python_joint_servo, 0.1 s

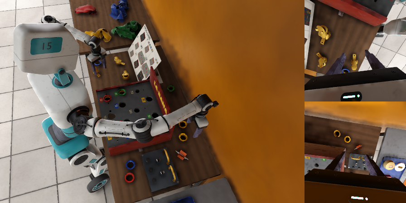R joints 125 51 -128 48 -68 97 12, 519 -534 322, 0 0 -100, -35 -94 0, 80. L joints 109 62 -117 121 -87 76 -24, 383 273 140, 0 -1 -100, -99 -17 1, 80. Torso joints 360. Base. Camera -45 -801 1400, 38 41 -83, 79 -61 6
right.servo_j([2.185, 0.884, -2.240, 0.837, -1.181, 1.695, 0.204])
right.gripper.move(0.080)
left.servo_j([1.901, 1.083, -2.050, 2.104, -1.522, 1.329, -0.420])
left.gripper.move(0.080)
torso.move(0.360)
base.move(0.000, 0.000, 0.000)

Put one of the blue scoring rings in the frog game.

left.servo_j([1.880, 1.179, -2.056, 1.987, -1.542, 1.344, -0.621])
